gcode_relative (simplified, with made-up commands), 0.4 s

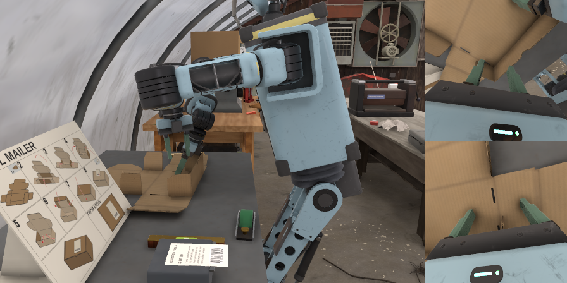R 398 -48 18, 41 4 -91, 9 -100 0, 100. L 355 127 124, -14 4 -99, -88 -46 10, 50. Base. Camera 46 1244 446, 17 -96 -24, -98 -17 0

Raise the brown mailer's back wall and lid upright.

T1 G91 G1 X0.0 Y0.0 Z0.0 A0.0 B0.0 C0.0 S99.8
T2 G91 G1 X56.3 Y39.5 Z0.1 A9.7 B9.6 C32.3 S50.0
